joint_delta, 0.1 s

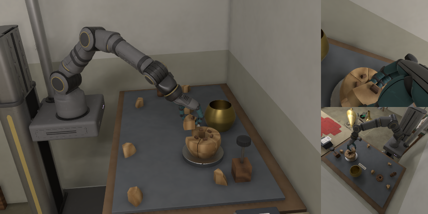R joints 27 38 -19 73 43 45 -31, 550 -299 155, 7 24 -97, 89 -45 -5, 37, tips 13 11 105, 18 61 105, 4 61 105. Torso joints 459. Base. Camera 419 -1230 694, 2 89 -46, 100 -6 -5

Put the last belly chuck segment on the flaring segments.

R506505505503506493490485t501512498i499493499m500496499
